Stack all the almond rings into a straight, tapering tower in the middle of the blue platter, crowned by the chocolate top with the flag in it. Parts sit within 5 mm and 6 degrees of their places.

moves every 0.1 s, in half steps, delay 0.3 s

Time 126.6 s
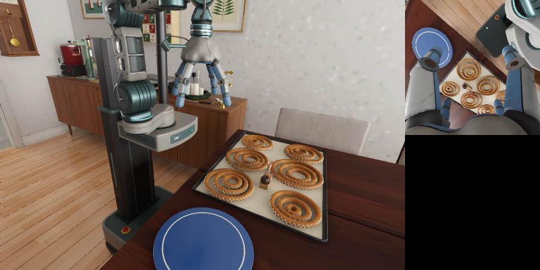C525 R500539402500600500553500585160t500407658i593500658m500593658r407500658e439483433

hold
B500500500
Rt500497498i504500498m500504498r496500498
Rt500488494i512500494m500512494r488500494
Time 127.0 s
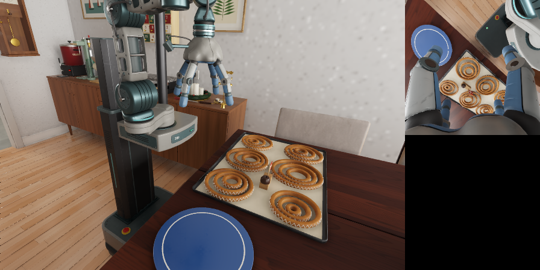C525 R501539403500600500552500585160t500407658i593500658m500593658r407500658e439483433

Rt500479487i521500487m500521487r479500487
Rt500477484i524500484m500524484r476500484
Rt500484488i518500487m500518487r482500487
hold
Rt500497498
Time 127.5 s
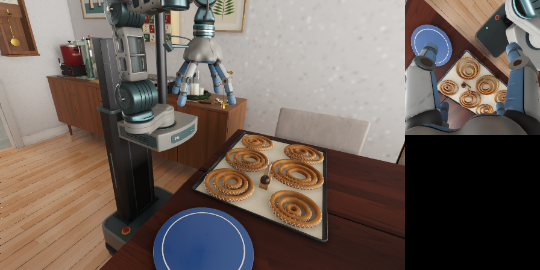C525 R501539403500600500552500585160t500390648i608500649m500608649r392500649e439483433

hold
hold
R504496498e490500496
R506494499e482498495
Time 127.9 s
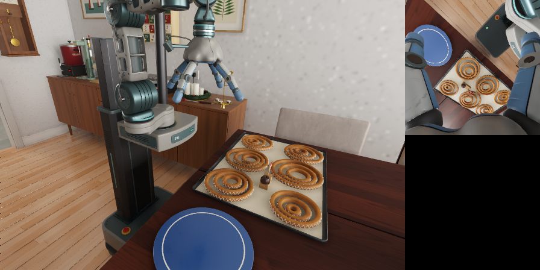C525 R501539403500600500552500585160t500379639i621500639m500621639r379500639e439483433

R516500508e496500495
R535510513e517500492
R562528511500502500500
R574542514500506500500
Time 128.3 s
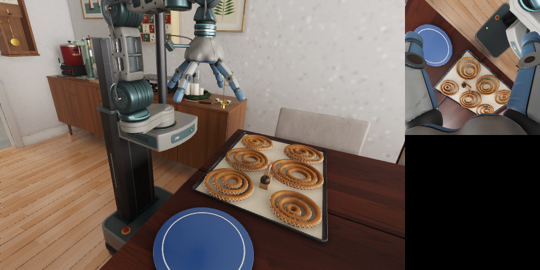C525 R502539403500600500552500585160t500378639i622500639m500622639r378500639e438482432

R585550516498510499500
R591556517498512499500
R593560518500512500500
R591560517501512498500
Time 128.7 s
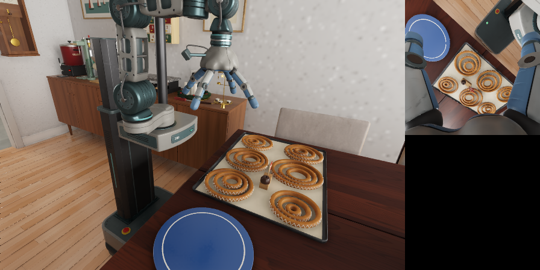C525 R517547406500600500556500583160t500378639i622500639m500622639r378500639e449483429

R591560517499514497500
R591560517499514497500
R591562517499514497500
R589562516499514497500
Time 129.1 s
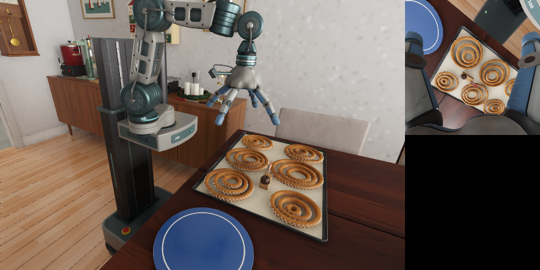C525 R537560410499600500564500577160t500378639i622500639m500622639r378500639e468485425

R589562516498514499500
R589564516500514500500
R589566516501514498500
R587566515499514497500
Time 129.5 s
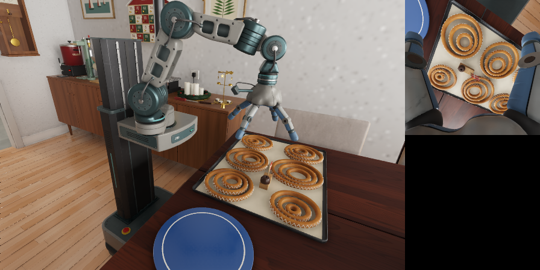C525 R556573413499600500571501570160t500378639i622500639m500622639r378500639e487491424

R586566517499514497500e585554504
R586566517499512497500
R579566514499512497500
R572564513499512497500
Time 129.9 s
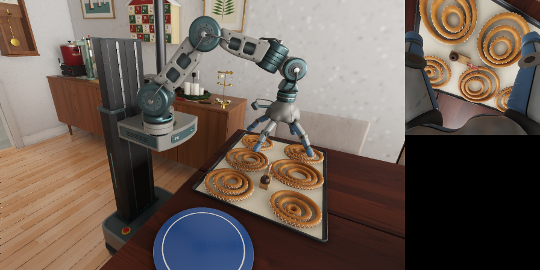C525 R575587417499600500578501562160t500378639i622500639m500622639r378500639e507500425

R562560511499508497500
R554554508501506498500
R542550505
R530548505499502497500
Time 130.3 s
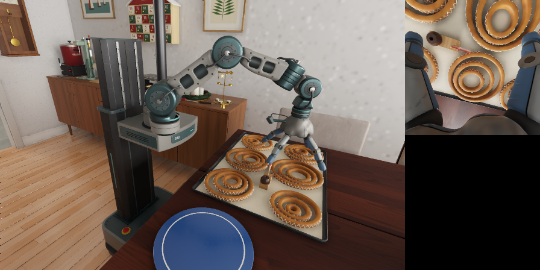C525 R590601420499600500583501556160t500378639i622500639m500622639r378500639e523512427

R517540504
R509532501
R503524499
R500514500500500500500
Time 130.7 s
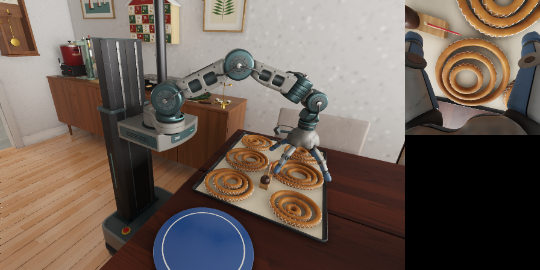C525 R597611421500600500584500555160t500378639i622500639m500622639r378500639e531519428

R498506499
R500502500
hold
hold
